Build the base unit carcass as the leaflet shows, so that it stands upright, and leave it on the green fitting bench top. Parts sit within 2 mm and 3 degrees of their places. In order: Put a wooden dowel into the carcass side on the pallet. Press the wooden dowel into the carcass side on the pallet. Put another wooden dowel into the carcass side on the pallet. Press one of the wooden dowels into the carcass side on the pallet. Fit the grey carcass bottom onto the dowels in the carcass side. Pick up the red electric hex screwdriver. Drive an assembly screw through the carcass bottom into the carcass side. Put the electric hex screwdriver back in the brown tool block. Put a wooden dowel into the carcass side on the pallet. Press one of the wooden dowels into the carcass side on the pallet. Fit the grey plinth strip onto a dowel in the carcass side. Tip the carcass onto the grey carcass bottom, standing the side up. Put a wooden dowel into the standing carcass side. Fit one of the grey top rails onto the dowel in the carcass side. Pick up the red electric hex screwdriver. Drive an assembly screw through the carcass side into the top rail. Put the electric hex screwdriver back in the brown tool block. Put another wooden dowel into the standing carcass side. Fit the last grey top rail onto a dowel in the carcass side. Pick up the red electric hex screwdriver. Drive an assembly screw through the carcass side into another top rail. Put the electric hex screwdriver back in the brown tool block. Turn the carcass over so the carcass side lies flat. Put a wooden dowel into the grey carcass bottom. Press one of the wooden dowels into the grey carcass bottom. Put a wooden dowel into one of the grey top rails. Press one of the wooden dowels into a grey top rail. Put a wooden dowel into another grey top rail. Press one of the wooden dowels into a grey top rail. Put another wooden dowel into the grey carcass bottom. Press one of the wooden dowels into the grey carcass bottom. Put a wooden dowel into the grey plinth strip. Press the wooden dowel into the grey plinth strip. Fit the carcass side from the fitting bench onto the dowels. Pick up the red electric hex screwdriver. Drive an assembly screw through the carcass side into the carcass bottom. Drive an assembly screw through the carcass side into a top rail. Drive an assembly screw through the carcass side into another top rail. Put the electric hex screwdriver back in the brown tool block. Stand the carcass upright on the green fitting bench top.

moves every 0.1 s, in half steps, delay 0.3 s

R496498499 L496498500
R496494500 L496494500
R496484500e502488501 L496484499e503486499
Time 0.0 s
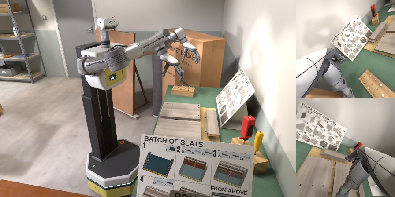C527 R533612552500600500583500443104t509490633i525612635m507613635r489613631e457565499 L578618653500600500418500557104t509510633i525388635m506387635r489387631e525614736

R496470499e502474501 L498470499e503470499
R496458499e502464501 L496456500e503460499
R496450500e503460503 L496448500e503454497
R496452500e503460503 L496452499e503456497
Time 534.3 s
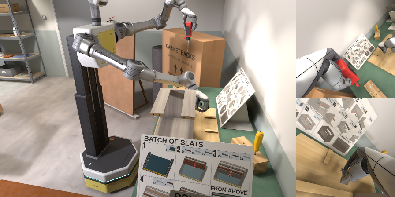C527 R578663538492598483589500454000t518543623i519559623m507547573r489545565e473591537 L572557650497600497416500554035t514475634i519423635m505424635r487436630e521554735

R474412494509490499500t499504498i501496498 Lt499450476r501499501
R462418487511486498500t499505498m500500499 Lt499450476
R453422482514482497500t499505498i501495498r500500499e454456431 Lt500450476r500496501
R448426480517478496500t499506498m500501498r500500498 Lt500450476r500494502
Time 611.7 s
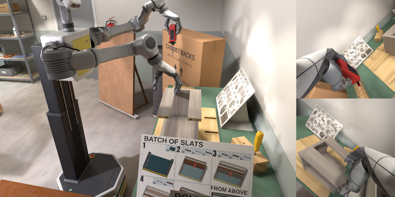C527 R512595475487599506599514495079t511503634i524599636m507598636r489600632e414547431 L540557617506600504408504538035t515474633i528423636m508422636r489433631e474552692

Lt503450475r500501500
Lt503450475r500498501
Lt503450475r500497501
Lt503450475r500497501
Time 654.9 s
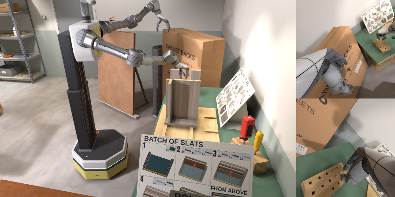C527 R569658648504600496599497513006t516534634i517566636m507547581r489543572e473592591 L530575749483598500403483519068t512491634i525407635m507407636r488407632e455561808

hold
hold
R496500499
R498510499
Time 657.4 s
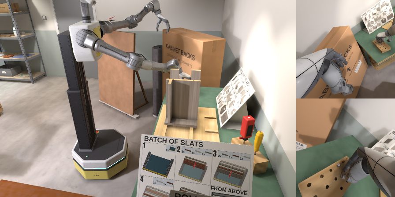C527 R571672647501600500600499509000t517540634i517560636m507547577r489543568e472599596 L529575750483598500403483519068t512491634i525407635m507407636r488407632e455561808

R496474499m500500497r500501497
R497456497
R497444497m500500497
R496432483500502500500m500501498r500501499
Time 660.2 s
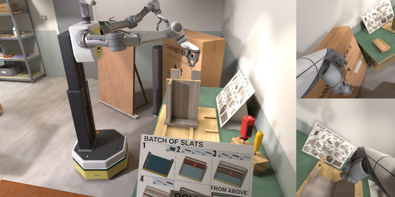C527 R563595553500600500592500461000t517540634i517560636m507548570r489545562e450555549 L529575749483598500403483519068t512491634i525407635m507407636r488407632e455561808

R493528457
R496538483
R496532499
R497520503
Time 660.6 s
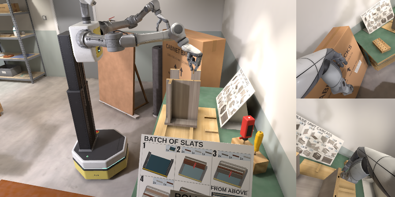C527 R561595534500600500588500452000t517540634i517560636m507548570r489545562e449555547 L529574749483598501403483519068t512491634i525407635m507407636r488407632e455561808

hold
hold
hold
R497498503500502500500
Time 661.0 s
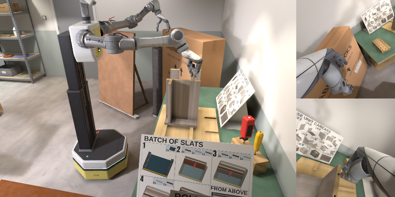C527 R561602532500600499588500452000t517540634i517560636m507548570r489545562e448558547 L530575749482598501403483519068t512491634i525407635m507407636r488407632e455561808

R497498501
hold
R499498504
R502498507
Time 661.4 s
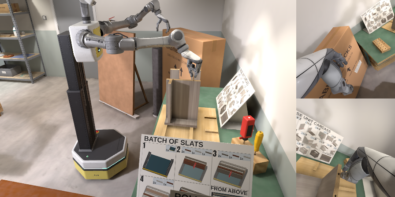C527 R561602532500600499587499451000t517540634i517560636m507548570r489545562e448558547 L529575749483598501403483519068t512491634i525407635m507407636r488407632e455561808

R502498507
hold
hold
R497500501
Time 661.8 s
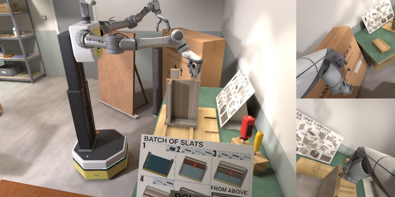C527 R562602533500600499587500452000t517540634i517560636m507548570r489545562e449558548 L529575749483598501403483519068t512491634i525407635m507407636r488407632e455561808

R497502501
R496502500
R496502500
R497502503
R497502503
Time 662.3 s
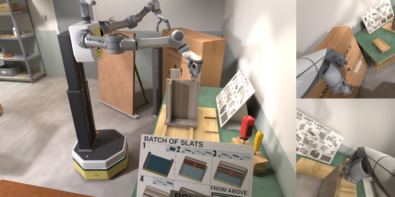C527 R562603533500600499587500452000t517540634i517560636m507548570r489545562e449558548 L529575749483598501403483519068t512491634i525407635m507407636r488407632e455561808

hold
R496500500
R497500501
hold
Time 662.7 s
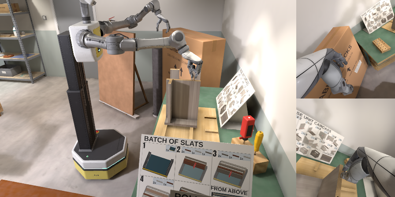C527 R562604533500600499587500451000t517540635i517559636m507548570r489545562e449559548 L529575749483598501403483519068t512491634i525407635m507407636r488407632e455561808

hold
R497496501
R497492501
R497488501
R497486501
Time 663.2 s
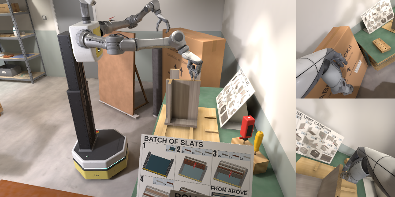C527 R562604533500600499587499452000t517540635i517559636m507548570r489545562e449559548 L529575749483598501403483519068t512491634i525407635m507407636r488407632e455561808

hold
hold
hold
hold
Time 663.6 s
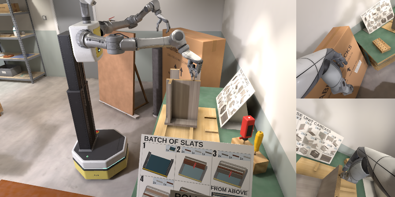C527 R562602533500600499587500452000t517540635i517559636m507548570r489545562e449558548 L530575749483598501403483519068t512491634i525407635m507407636r488407632e455561808

hold
R496496505
hold
R496496505
hold
Rt502509497i501494498m500500499r500501499
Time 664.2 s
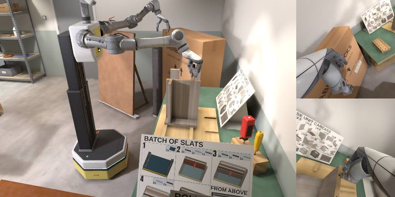C527 R562602534500600499587500451000t517540635i517559636m507548570r489545562e449558548 L530575749483598501403483519068t512491634i525407635m507407636r488407632e455561808

R497498501
hold
R496500500
R496502499
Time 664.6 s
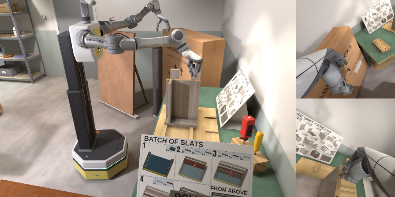C527 R562602534500600499587499451000t517540634i517560636m507548570r489546562e449558548 L529575749483598501403483519068t512491634i525407635m507407636r488407632e455561808

R496502500
R497502503
R497502501
R497502501
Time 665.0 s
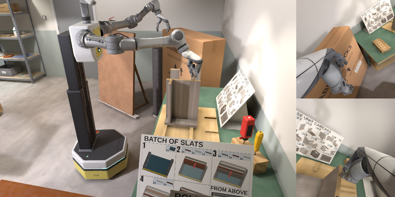C527 R562603533500600499587500452000t517541634i517561636m507548569r489546561e449558547 L529575749483598501403483519068t512491634i525407635m507407636r488407632e455561808

R496502500
R496502500
hold
R497500503
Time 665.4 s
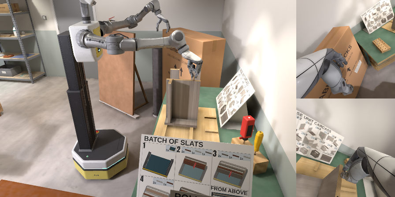C527 R562604534500600499587500452000t517541634i517561636m507548569r489546561e449559547 L530575749483598501403483519068t512491634i525407635m507407636r488407632e455561808

R497502503t501507498i501492497
hold
hold
hold
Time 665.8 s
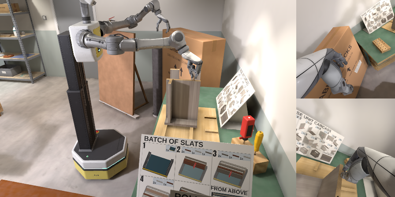C527 R562604533500600499587499451000t517540634i517560636m507548569r489546561e449559547 L529575749483598501403483519068t512491634i525407635m507407636r488407632e455561808

Rt501504499i501496499
Rt500501500i500501500
Rt500499500
Ri500501500
Rt500499500i500501500
Rt500499500
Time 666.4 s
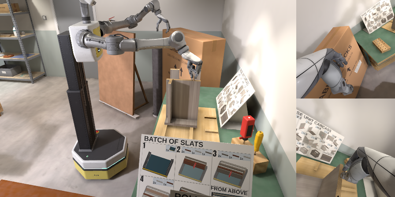C527 R562604534500600499587499452000t517539635i517561636m507548569r489546561e449559547 L529575749483598501403483519068t512491634i525407635m507407636r488407632e455561808

Rt499495500i499505500m500500501
Ri499506500m500498504r500498505
Ri499505500m500498505r500498507
Rt500500499m500498505r500498507
Rt500501500m500499504r500499505
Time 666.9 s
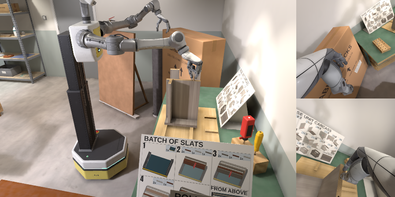C527 R562605534500600499587500452004t516536635i517564636m507548570r489546562e449559547 L529575749483598501403483519068t512491634i525407635m507407636r488407632e455561808

Rm500500502
R497494501m500500502r500500502
R497488501i500499500m500500502
R495480502m499500502
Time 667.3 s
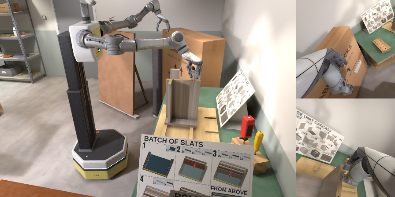C527 R562605534500600499587500452006t516534634i517567636m507546576r490543570e449559547 L530575749483598501403483519068t512491634i525407635m507407636r488407632e455561808

R495474502m499501502
R490476505
R479484511m500501502
R477494510
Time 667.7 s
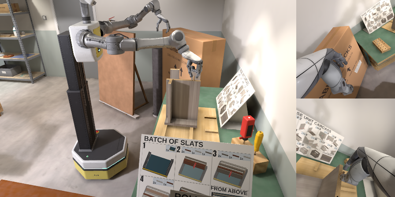C527 R562602533500600499587499451005t516535635i517567636m507546578r489543571e449558547 L530575749483598501403483519068t512491634i525407635m507407636r488407632e455561808

R485502505
R495508502
R497510501
R497512501
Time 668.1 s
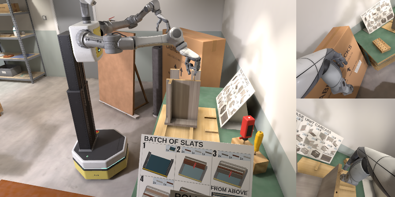C527 R559599535500600499587499451006t516535635i517567636m507547580r489543571e446557545 L529575749483598501403483519068t512491634i525407635m507407636r488407632e455561808

R497518503
R497524503i500501500e505510504
R497530501e505510504 Le505502498
R497538501e505516504
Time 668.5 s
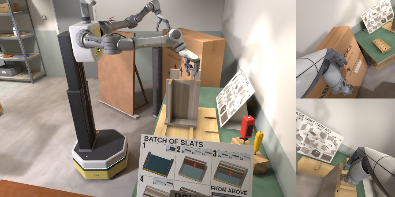C527 R559602535501600499587499451006t516535635i517566636m507547580r489543571e446558545 L529575749483598501403483519068t512491634i525407635m507407636r488407632e455561808

R497544501i500501500e505522504
R497548501e507520505
R497554501
R497554503
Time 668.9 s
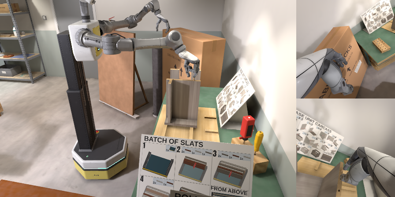C527 R559604535502600498587497451006t516535635i517566635m507547580r489543571e445559544 L529574750483599500403483519068t512491634i525407635m507407636r488407632e455561808

R495550502
hold
R497548501i500502502
hold
